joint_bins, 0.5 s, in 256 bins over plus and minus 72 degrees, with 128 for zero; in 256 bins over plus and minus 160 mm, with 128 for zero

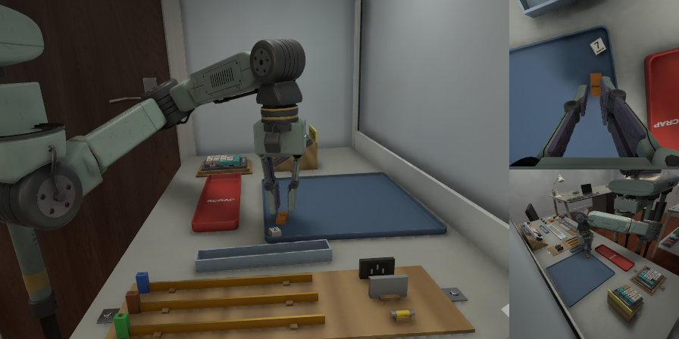R joints -63 105 71 113 69 101 53, 643 27 42, 0 0 -100, -95 30 0, 18. Torso joints 504. Base. Camera 561 -579 288, 5 96 -29, 100 -7 -6

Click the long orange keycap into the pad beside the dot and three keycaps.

128 129 127 128 127 129 128 53 128 128 128 128
